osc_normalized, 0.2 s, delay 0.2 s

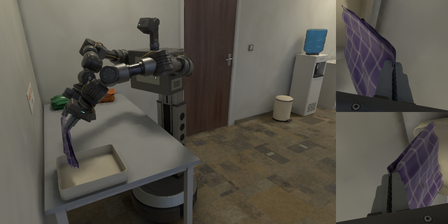R 721 1 1063, 66 -8 -75, -68 38 -63, 3. L 791 159 1062, 47 -48 -74, 74 -23 63, 3. Base. Camera 1192 1047 1454, -72 -60 -36, -63 78 -2

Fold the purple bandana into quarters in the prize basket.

[0.083, 0.071, -0.007, -0.007, -0.043, -0.002, 0.91, 0.079, 0.070, -0.008, -0.014, -0.030, 0.010, 0.90, 0.000, 0.000, 0.000]
